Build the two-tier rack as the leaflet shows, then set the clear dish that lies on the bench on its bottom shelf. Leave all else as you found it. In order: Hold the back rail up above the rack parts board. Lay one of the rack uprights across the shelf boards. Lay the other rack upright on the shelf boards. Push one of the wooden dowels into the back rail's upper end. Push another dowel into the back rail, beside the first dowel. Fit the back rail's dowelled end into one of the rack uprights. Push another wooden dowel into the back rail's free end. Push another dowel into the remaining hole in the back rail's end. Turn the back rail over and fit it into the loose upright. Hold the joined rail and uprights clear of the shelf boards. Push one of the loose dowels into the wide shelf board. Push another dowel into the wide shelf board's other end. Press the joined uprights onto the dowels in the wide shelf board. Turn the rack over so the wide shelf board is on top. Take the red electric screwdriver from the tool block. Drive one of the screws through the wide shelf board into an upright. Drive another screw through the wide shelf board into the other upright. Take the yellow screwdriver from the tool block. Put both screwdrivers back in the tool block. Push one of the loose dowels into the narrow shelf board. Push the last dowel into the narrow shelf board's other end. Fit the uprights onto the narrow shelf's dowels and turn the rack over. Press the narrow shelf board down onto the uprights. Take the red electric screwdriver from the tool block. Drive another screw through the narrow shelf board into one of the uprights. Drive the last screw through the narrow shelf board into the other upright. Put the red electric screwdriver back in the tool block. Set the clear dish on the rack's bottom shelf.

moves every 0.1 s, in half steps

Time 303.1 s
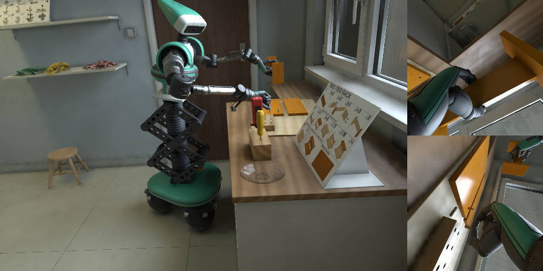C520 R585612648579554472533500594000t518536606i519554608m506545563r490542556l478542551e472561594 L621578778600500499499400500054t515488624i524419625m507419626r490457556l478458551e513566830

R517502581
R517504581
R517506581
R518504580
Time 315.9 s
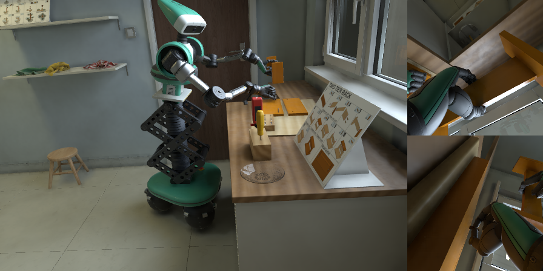C520 R611620727586542470533499594000t518537607i519553608m506545562r490543556l478542551e510591653 L621578778600499499499400500054t515488624i524419625m507419626r490457556l478458551e513566830

R499506498t503523484i505478481
R499502498t503520487i505481485
Rt501507497i502493496
Rt500499500i500501500
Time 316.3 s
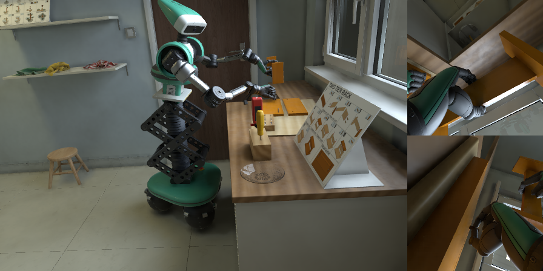C520 R611620727586542470533500594000t518537607i519553608m506545562r490543556l478542551e510591653 L621578778600500499499400500054t515488624i524419625m507419626r490457556l478458551e513566830

R499502498t500498500
Rt500497500i499502500
R502500499t500497500i499503500
Rt500495500i499508500m500500502r500499501l500499501
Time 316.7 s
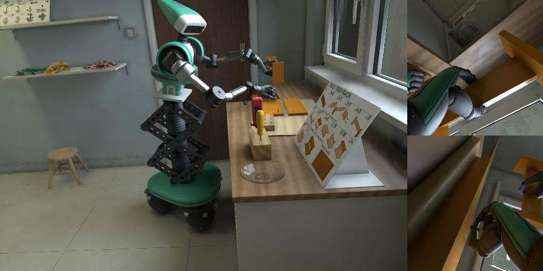C520 R611620727585542470533500594002t518534607i519556608m506545562r490543556l478542551e510591653 L621578778600500499499400500054t515488624i524419625m507419626r490457556l478458551e513566830

Ri499508499m500499506r500497503l500500503
Rt500498500i499505500m500498507r500498506l501498505
R498498501m500499507l500499503
R498498501m500500505l501498503
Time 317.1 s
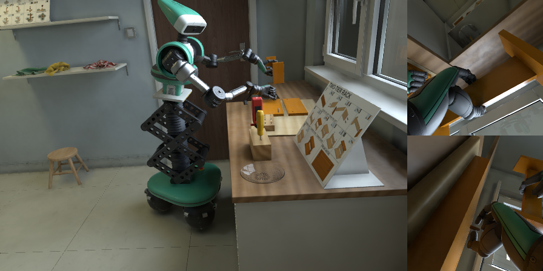C520 R611620727586542470533500594008t518531607i518563608m506543570r490540561l478540555e510591653 L621578778600499499499400500054t515488624i524419625m507419626r490457556l478458551e513566830

R494496502m500501504r500500502l501499503
R488492504m500500502r500500502l501499503
R485480504r500500502e505494491
R485468504m500500501r500500502l500500502
